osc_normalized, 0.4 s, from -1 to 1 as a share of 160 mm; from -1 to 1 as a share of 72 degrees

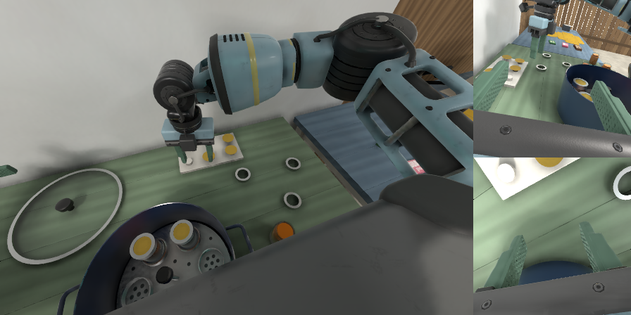R 500 -24 129, 0 1 -100, -28 -96 -1, 62. L 462 334 224, 1 -100 -1, -100 -1 -1, 96. Base. Camera 187 -26 498, 58 -21 -78, -34 -94 0

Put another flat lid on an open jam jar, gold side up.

[0.461, -0.443, -0.178, 0.002, 0.001, -0.200, -0.12, 0.000, 0.000, 0.000, 0.000, 0.000, 0.000, -0.74, 0.000, 0.000, 0.000]
